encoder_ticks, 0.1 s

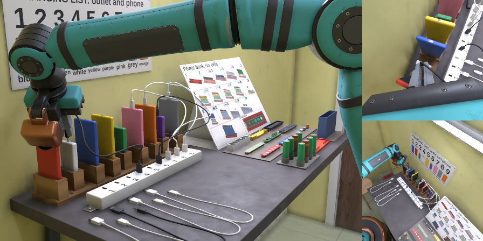R joints -36 15 84 -34 78 -93, 756 355 156, 40 -39 -83, -70 -72 0, 8. Base. Camera -55 753 384, 71 -67 -23, -69 -73 -1
1638,2219,2998,1659,2930,988,8,0,0,2048

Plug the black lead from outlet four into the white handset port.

1638,2221,3005,1660,2923,992,0,0,0,2048
